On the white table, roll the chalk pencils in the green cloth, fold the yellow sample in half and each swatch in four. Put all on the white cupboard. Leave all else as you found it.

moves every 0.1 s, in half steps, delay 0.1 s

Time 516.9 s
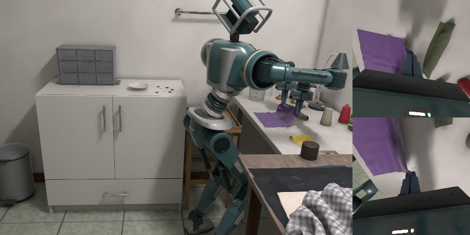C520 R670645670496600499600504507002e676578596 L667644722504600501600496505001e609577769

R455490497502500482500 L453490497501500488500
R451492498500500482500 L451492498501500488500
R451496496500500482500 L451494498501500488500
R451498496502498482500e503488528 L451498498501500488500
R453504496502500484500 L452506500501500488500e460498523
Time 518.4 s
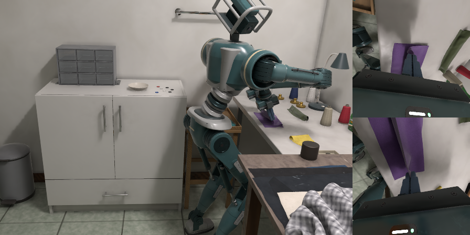C520 R638655668541591502591459507002e673585623 L635654721541591502591459505001e581585784

hold
R494508499502500498500 L492508501500500498500
R488516499502500496500 L484516500502500496500
R484518498500500496500 L478518499502500496500
R486518498500500496500 L478518499500498496500
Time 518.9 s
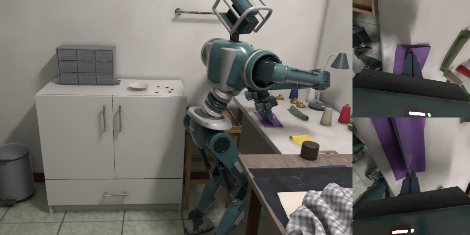C520 R636657668542591503590458506002e673586625 L633656721543590503590457504001e580587785

R486518498501498494500 L480518500500498496500
R488516497 L482516500502500496500
R492510499500500498500 L488510499
L496504500
Le504494502
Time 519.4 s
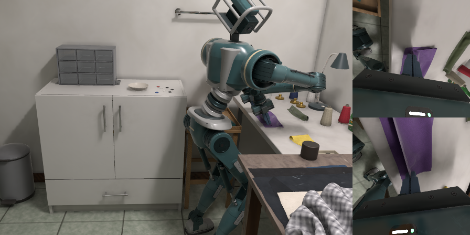C520 R633661667545589503589455507002e670591629 L628660720546589503589454505001e576590785

hold
hold
R500500500500500500510 L500500500500500500510
R500500500500500500507 L500500500500500500508
hold
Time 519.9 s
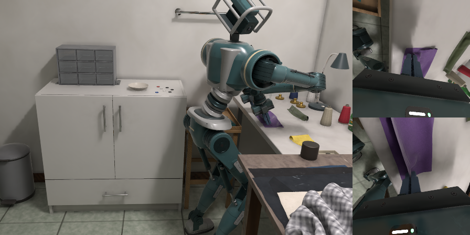C520 R633661667545589503589455507007e670591629 L628660720545589503589454505008e576589785

hold
R500500500500500500508 L500500500500500500507
L500498500
hold
hold
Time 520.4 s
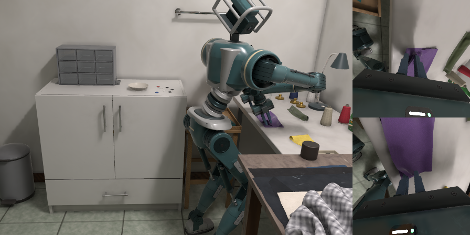C520 R633661667545589503589455507016e670591629 L628660720545589503589454505016e576589785

R500498500 L500498500
R496488498501500506500 L497486504499500508500
R490476497499500512505 L491474509498500518504
R485466496498500516500 L489464509499500522500
R487458495498500516500 L491458507499500522504
R499454488498500518500 L500460504499500522500
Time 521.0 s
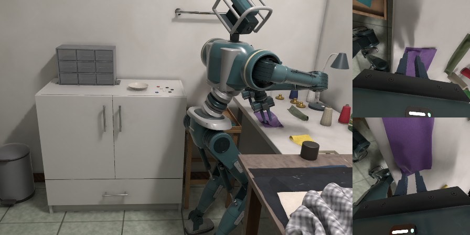C520 R631656667538592503592462507021e672589626 L627654722536593502593464505020e576584786

R512454478498500520500 L512466503501500522500
R524454469498500520500 L526470501500500520500
R533454460499500522500 L532472502498500520504
R537460455499500522500 L532476500498500520500
R539468453498500520500e493470388 L530482498498498518500
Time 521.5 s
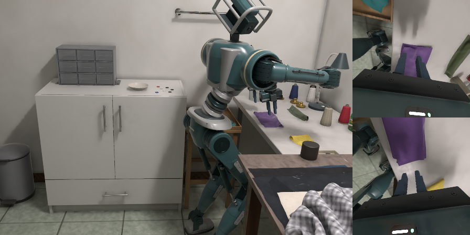C520 R635643660520598501598480507021e676580606 L631645723516599501599484505026e584576784

R542478449498500514500e485472393 L525486491497488512500
R543484442499500508500 L520490483499476506500
R547488436499500506500 L517492474498470504500
R550490432499500506500 L516494466498470504503
R549492434499500506500 L516496464498470504500e545494474
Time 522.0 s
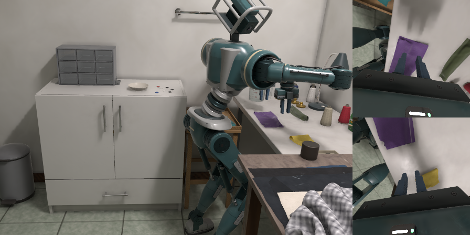C520 R647637645507600501599493508021e670574575 L637641719505600501598495520026e593574780

R541494441499500506500 L514496464498470504500
R531494454499500506500 L509496473498470504500
R521496469499500506500 L506498481498472504500
R510498487 L503498490500484502500
L500500496500496502500
